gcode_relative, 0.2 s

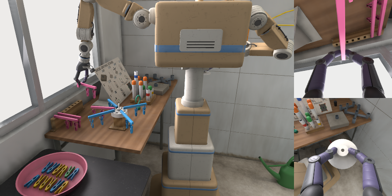R 338 -118 234, 49 58 -65, 76 -64 0, 27, tips 0 -23 146, 0 21 147. L 55 664 229, 15 29 -95, -89 46 0, 5, tips 0 12 144, 0 -10 146. Base. Camera -1175 173 648, 92 7 -38, 7 -100 -1

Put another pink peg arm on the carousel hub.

T1 G91 G1 X0.3 Y1.8 Z0.2 A-0.2 B0.0 C0.0 S11.5
T2 G91 G1 X0.3 Y1.8 Z-1.1 A0.0 B0.0 C0.0 S0.0
M100 (base) 0.1 -8.1 0.9
